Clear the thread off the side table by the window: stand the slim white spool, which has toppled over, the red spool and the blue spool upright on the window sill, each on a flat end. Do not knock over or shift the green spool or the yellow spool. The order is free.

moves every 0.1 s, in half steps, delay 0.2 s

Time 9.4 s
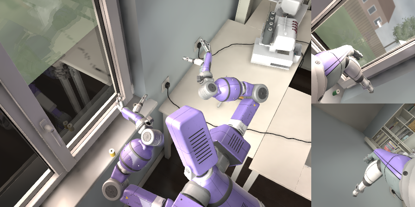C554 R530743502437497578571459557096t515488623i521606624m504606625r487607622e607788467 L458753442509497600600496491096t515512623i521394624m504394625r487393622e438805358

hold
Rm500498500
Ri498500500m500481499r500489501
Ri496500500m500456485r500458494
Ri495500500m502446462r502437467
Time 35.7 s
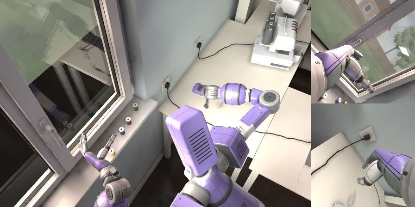C554 R555853517530585543418500557022t515521624i515572625m506543574r490540566e625787449 L430736382509498600600496491096t515512623i521394624m504394625r487393622e432807314

R580556502
R564554502
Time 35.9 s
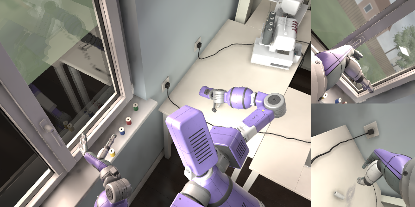C554 R565858517530583547416500554022t515521624i515572625m506543574r490540566e628786443 L430736382509498600600496491096t515512623i521394624m504394625r487393622e432807314

R548548500
R533538500
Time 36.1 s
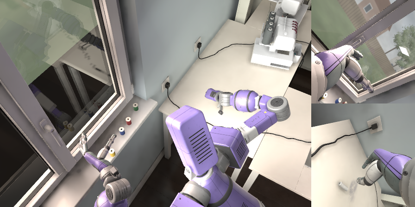C554 R573864518530583547416500554022t515521624i515572625m506543574r490540566e630788440 L430736382509498600600496491096t515512623i521394624m504394625r487393622e432807314

R520526500
hold
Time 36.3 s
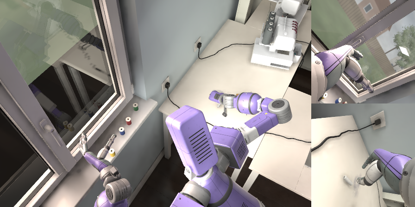C554 R578869518530583547416500554022t515521624i515572625m506543574r490540566e631790439 L430736382509498600600496491096t515512623i521394624m504394625r487393622e432807314

hold
R500500500
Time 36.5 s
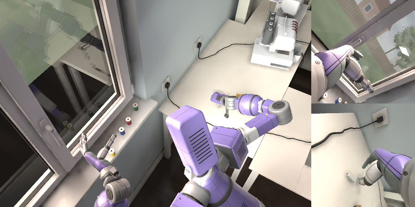C554 R579872518530583547416500554022t515521624i515572625m506543574r490540566e631791439 L430736382509498600600496491096t515512623i521394624m504394625r487393622e432807314

hold
R502506504t500504500i500496500
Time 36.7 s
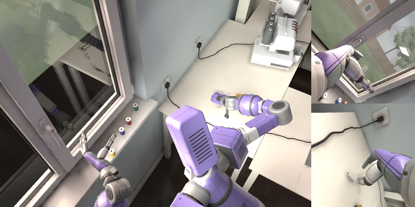C554 R579872518530583547416500554022t515521624i515572625m506543574r490540566e631791439 L430736382509498600600496491096t515512623i521394624m504394625r487393622e432807314

R506518508t500505499m500500499r500500499
R508532514t500501500i500499500m499500500r500501500
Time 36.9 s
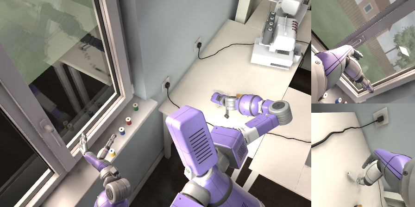C554 R580873518530583547416500554019t515523624i515570625m506543574r490540566e631791439 L430736382509498600600496491096t515512623i521394624m504394625r487393622e432807314

R511544519t500501500i500499500
R514550522t500505499i500495499m500500499r500500499
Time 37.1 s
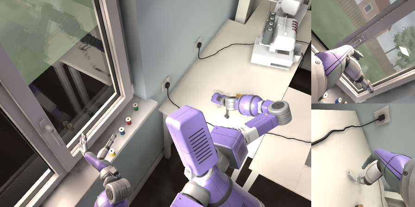C554 R580875519530583547416500554017t515525624i515569625m506543574r490540566e631793441 L430736382509498600600496491096t515512623i521394624m504394625r487393622e432807314

R513550520t500501500i500499500m501500500r500499500
R509540516t500504499i500496499m500500499r500500499
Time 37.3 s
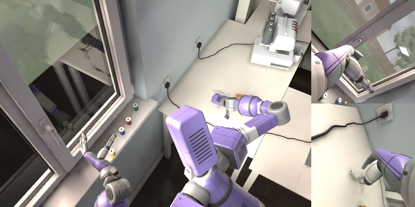C554 R582881522530583547416500554015t515526624i516568625m506543574r490541566e631797443 L430736382509498600600496491096t515512623i521394624m504394625r487393622e432807314

R507530510t500501501i500498501m500500501r500500501
R505520506t500502501i500497501
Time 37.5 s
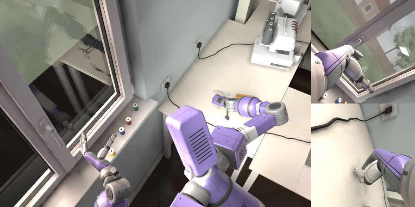C554 R583885524530583547416500554013t515527624i516567625m506543573r490540566e630801444 L430736382509498600600496491096t515512623i521394624m504394625r487393622e432807314

Rt500502501i500497501
Rt500504500i500494500
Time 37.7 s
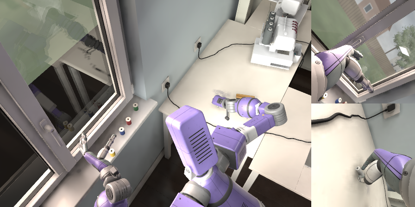C554 R584888524530583547416500554011t515528625i516565626m506543574r490540566e630802445 L430736382509498600600496491096t515512623i521394624m504394625r487393622e432807314

R500502500t500505500i500493500
Rt500505500i501492500
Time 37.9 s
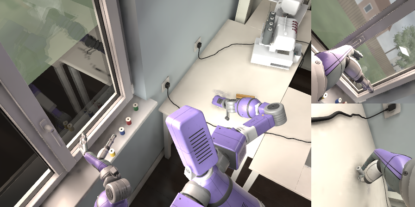C554 R584888524530583547416500554008t515530625i515563626m506543574r490540566e630803445 L430736382509498600600496491096t515512623i521394624m504394625r487393622e432807314

Rt500505500i501492499
Rt500504499i501494498r500500499
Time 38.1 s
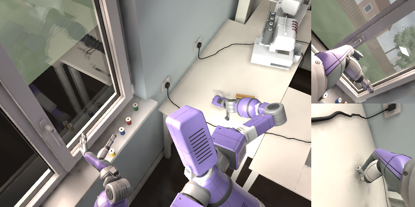C554 R583888524530583547416500554005t515532625i515560627m506543574r490540566e630803445 L430736382509498600600496491096t515512623i521394624m504394625r487393622e432807314

R502496499t501508497i502490496m500500498r500500498
R500480500t501512496i502486495m500500497r500500497
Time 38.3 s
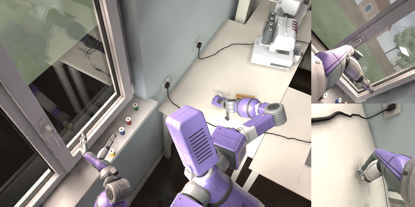C554 R583888524530583547416499554004t515532625i515559627m506543574r490540566e630803445 L430736382509498600600496491096t515512623i521394624m504394625r487393622e432807314

R488462499t501509497i501491497m500500497r500500497
R473450493t501506498i501495498m500500497r500500497
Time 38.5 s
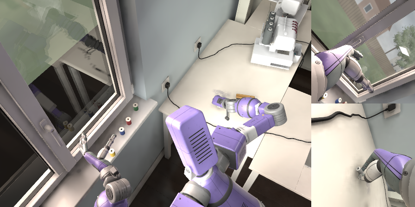C554 R584886524530583547416500554003t515532625i516558626m506543573r490540564e630801445 L430736382509498600600496491096t515512623i521394624m504394625r487393622e432807314

R455442487m500500497r500500497e496470500
R438436484m500500497
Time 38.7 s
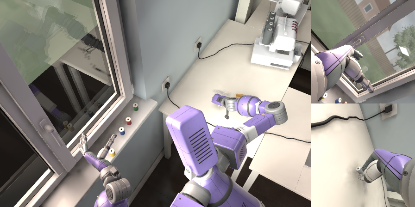C554 R581881524530583547416500554004t515532624i516558626m506543571r490540562e630797445 L430736382509498600600496491096t515512623i521394624m504394625r487393622e432807314

R426434481498502501500m500500497r500501498
R416432479493502503500
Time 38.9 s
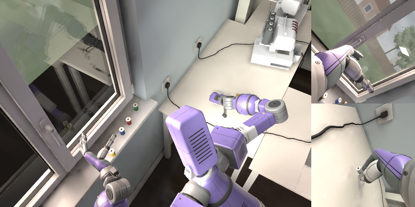C554 R575874522530583547416500554004t515532624i516559626m506544569r490540561e629794445 L430736382509498600600496491096t515512623i521394624m504394625r487393622e432807314

R411434478488504508500
R409436477485504511500e475500533
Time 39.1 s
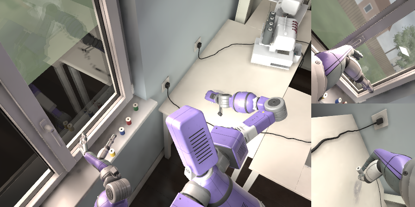C554 R566867520530584545417500555004t515532624i516559626m507544567r490541560e627791447 L430736382509498600600496491096t515512623i521394624m504394625r487393622e432807314

R410438479483506512500
R410440481482506513500
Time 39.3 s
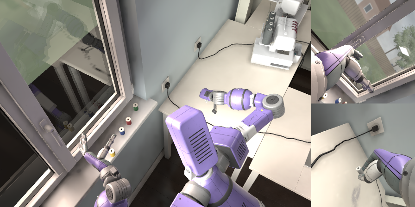C554 R556860517527588540418500557004t515532624i516559626m507544567r490541559e624791451 L430736382509498600600496491096t515512623i521394624m504394625r487393622e432807314

R410442479482504513500
R411442478482504514500
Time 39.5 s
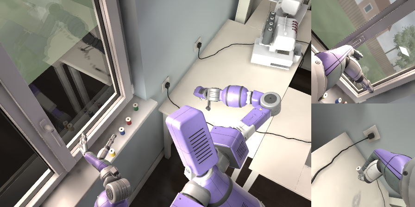C554 R546853515524591533419500559004t515532624i516559626m507544567r490541559e621792455 L430736382509498600600496491096t515512623i521394624m504394625r487393622e432807314

R410440475482506514500
R411444472482506514500
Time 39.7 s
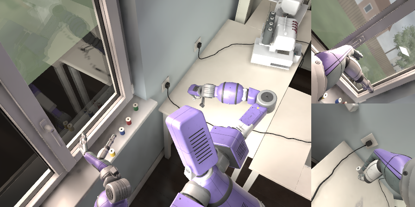C554 R536847512520594526420500560004t515532624i516559626m507544567r490541559e617795461 L430736382509498600600496491096t515512623i521394624m504394625r487393622e432807314

R412448469484506514500
R409448464484506514500
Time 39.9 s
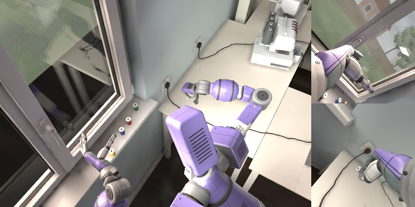C554 R526841509515597520421500562004t515532624i516559626m507544567r490541559e611799467 L430736382509498600600496491096t515512623i521394624m504394625r487393622e432807314

R409452460482506514500
R410456455482506514500
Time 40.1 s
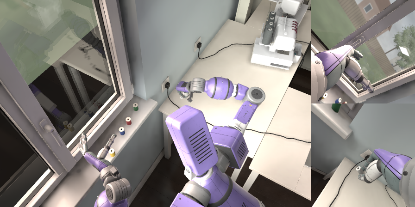C554 R514834503509599512423500564004t515532624i516559626m507544567r490541559e604803473 L430736382509498600600496491096t515512623i521394624m504394625r487393622e432807314

R414460451484506514500
R414462444484506514500e412520533
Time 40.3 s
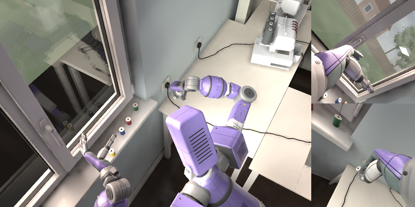C554 R507831500506600507424500565004t515532624i516559626m507544567r490541559e594807478 L430736382509498600600496491096t515512623i521394624m504394625r487393622e432807314

R416466444485506515500t501507498i501493498
R416468439485506515500t501509498i501492498m500501499r500501499
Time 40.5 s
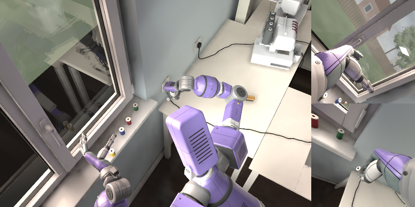C554 R497827494501600500426500567004t515532624i516559626m507544567r490541559e584810482 L430736382509498600600496491096t515512623i521394624m504394625r487393622e432807314

R419472436483504516500i501491497m500501498r500501498
R420474433483504516500t501510497i501489497m500500497r500501498
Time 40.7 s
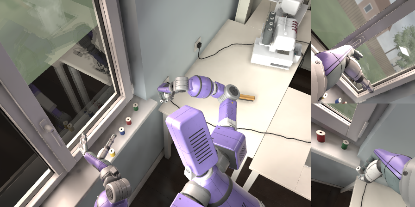C554 R488823487495600495427500568004t515532624i516559626m507544567r490542559e574811484 L430736382509498600600496491096t515512623i521394624m504394625r487393622e432807314

R420478429485506515500t502511496i502488496m500500497r500501498
R423482425485506515500t502512496
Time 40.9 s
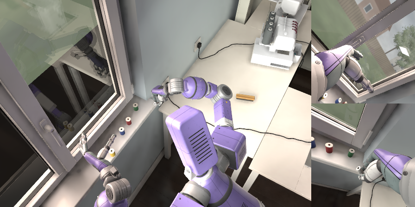C554 R477820478488598487429500570004t515533624i516558626m507544565r490542557e565812485 L430736382509498600600496491096t515512623i521394624m504394625r487393622e432807314

R424484423483506516500m500501499e422500493
R425486422483506516500t501512497r500500499e428500491
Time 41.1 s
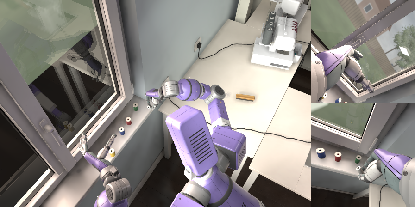C554 R471818471483597484430500571004t516533624i516558626m507545563r490543557e556812484 L430736382509498600600496491096t515512623i521394624m504394625r487393622e432807314

R427490421486506517500
R430492417486506517500
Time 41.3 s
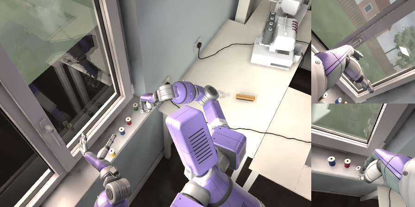C554 R462817463477595478432500573004t516533624i516558626m507545563r490543556e548812483 L430736382509498600600496491096t515512623i521394624m504394625r487393622e432807314

R432494417486506517500
R434496416486504517500
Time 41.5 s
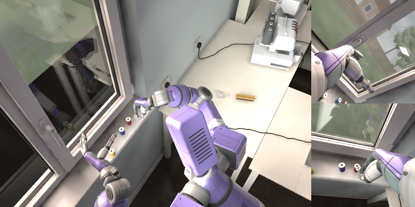C554 R454816454471592474433500574004t516533624i516558626m507545563r490543556e539813481 L430736382509498600600496491096t515512623i521394624m504394625r487393622e432807314

R435498413486504517500
R435500413486506517500e432508465
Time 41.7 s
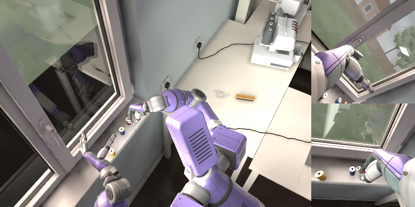C554 R447815445465589470435500576004t516533624i516558626m507545563r490543556e531814478 L430736382509498600600496491096t515512623i521394624m504394625r487393622e432807314

R435500413486506517500e434506461
R434498411486506517500e435510457
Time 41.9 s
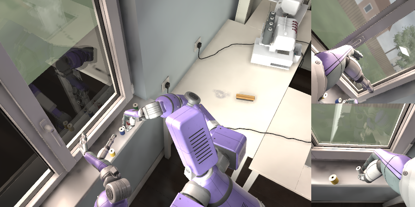C554 R440815435459585466436500577004t516533624i516558626m507545563r490543556e524815474 L430736382509498600600496491096t515512623i521394624m504394625r487393622e432807314

R434498411484506518500e433514449
R434500411487506519500e436514445
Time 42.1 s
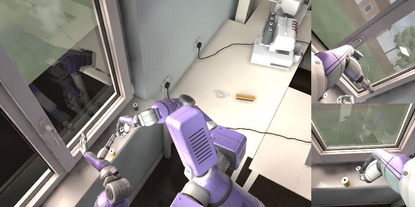C554 R432814425453580463438500578004t516533624i516558626m507545563r490543556e516816469 L430736382509498600600496491096t515512623i521394624m504394625r487393622e432807314

R437502412487506519500e441514441
R437500414487506519500e444510438
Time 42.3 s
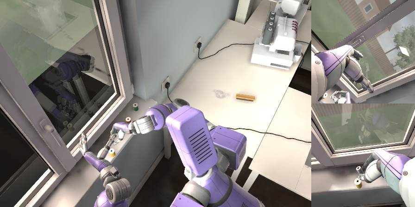C554 R425814416447575460440500580004t516533624i516558626m507545563r490543556e509817464 L430736382509498600600496491096t515512623i521394624m504394625r487393622e432807314

R433504414487506519500e446512432
R432510417488506518500e452518432
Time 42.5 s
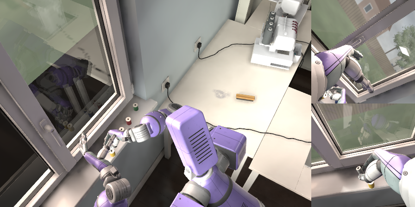C554 R418814406441569457441500581004t516533624i516558626m507545563r490543556e503818457 L430736382509498600600496491096t515512623i521394624m504394625r487393622e432807314

R430520422488504518500e458520431
R429534435491504515500e466510439
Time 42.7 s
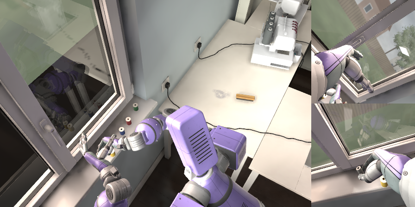C554 R410815397436563456443500582004t516533624i516558626m507545563r490543556e498820449 L430736382509498600600496491096t515512623i521394624m504394625r487393622e432807314

R435548453495504509500e477492458
R446556474498502505500e487480480
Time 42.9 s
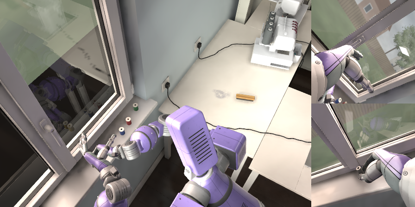C554 R402818389432558455444500583004t516533624i516558626m507545563r490543556e494821443 L430736382509498600600496491096t515512623i521394624m504394625r487393622e432807314

R463554495e497484497
R475546509e500484504
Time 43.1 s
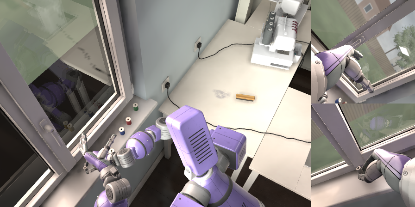C554 R396824386431556455445499583004t516533624i516558626m507545563r490543556e492819440 L430736382509498600600496491096t515512623i521394624m504394625r487393622e432807314

R485532511e501488506
Rt500508498i501492498e499492503
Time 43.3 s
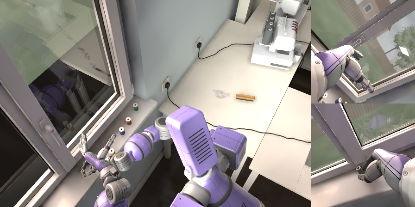C554 R393829386430555454445499583004t516533624i516558626m507545563r490543556e492818440 L430736382509498600600496491096t515512623i521394624m504394625r487393622e432807314

R499504503499500498500t500505499i501495499r500500501
Rt500506498m500499502r500499502
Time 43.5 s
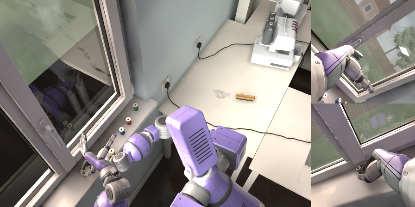C554 R392831387430556455445499584004t515533624i516558626m507545563r490543556e492817440 L430736382509498600600496491096t515512623i521394624m504394625r487393622e432807314

Ri501494498m500499503
R500502500501500502500r500499502
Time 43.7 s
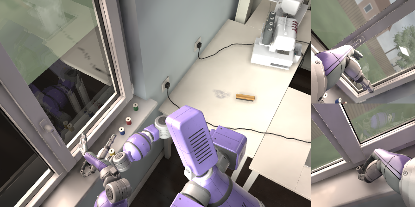C554 R392831387431556454445500583005t515532624i516559626m507545564r490543557e492817440 L430736382509498600600496491096t515512623i521394624m504394625r487393622e432807314

R502508499502500505500e502498504
R502510499502500505500e502494505
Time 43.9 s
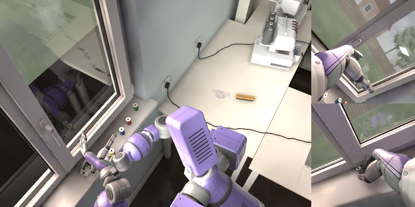C554 R392831387430555454445499584004t515532624i516559626m507544566r490542558e492817440 L430736382509498600600496491096t515512623i521394624m504394625r487393622e432807314

R500508500503500503500e502490504
R500506500t500503499i500497499e502490504
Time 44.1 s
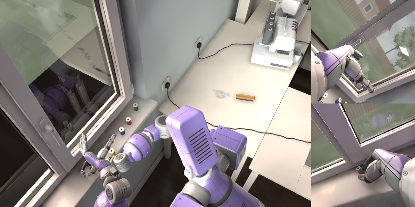C554 R393832387429554455445497583004t515532624i516559626m507544566r490542559e492816441 L430736382509498600600496491096t515512623i521394624m504394625r487393622e432807314

R500502500t500501500i500499500
Rt500499500i500501500
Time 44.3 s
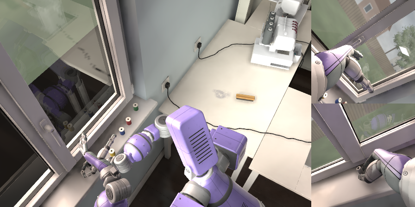C554 R393832387429554456445496583004t515532624i516559626m507544566r490542559e492815441 L430736382509498600600496491096t515512623i521394624m504394625r487393622e432807314

R500498500t500498500i500501500
Rt500498500i500502500
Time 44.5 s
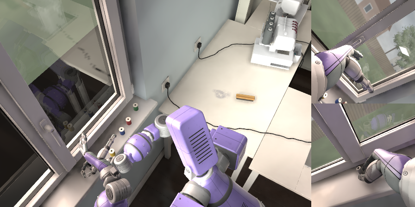C554 R393832387429555456445496584006t515532624i516560626m507544566r490542559e492815441 L430736382509498600600496491096t515512623i521394624m504394625r487393622e432807314

Rt500497500i500503500
Rt500493500i499509499m500500502r500499502
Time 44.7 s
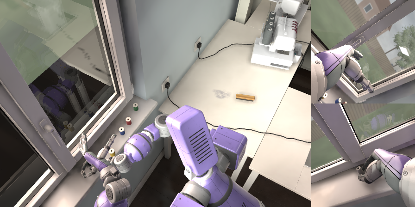C554 R393832387429555456445496584007t515530624i516561626m507544566r490542559e492815441 L430736382509498600600496491096t515512623i521394624m504394625r487393622e432807314

Rt500493500i499509499m500499505r500499505
Rt500496500m500499505r500499505
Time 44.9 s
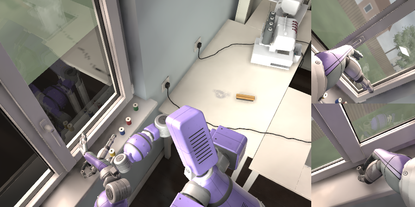C554 R393832387429555456445496583012t515527624i515564626m507544567r490541559e492815441 L430736382509498600600496491096t515512623i521394624m504394625r487393622e432807314

Ri500502500m499500505r500500504
R503488501m499500502r500500503
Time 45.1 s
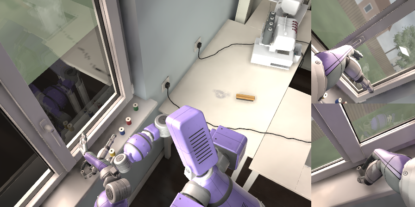C554 R393832387429555456445496583018t515523624i515570625m507543570r490540563e492815441 L430736382509498600600496491096t515512623i521394624m504394625r487393622e432807314

R509472505m500500502
R517452508m500500502
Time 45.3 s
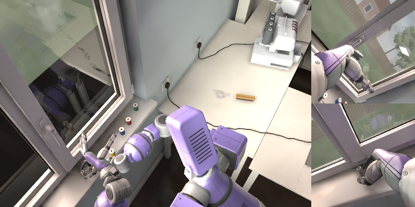C554 R393831387429555456445496583019t515523624i515571625m506543572r490540565e492815441 L430736382509498600600496491096t515512623i521394624m504394625r487393622e432807314

R525438506t501499500i500501500e509466520
R532426503t501493500i500507500e508456518
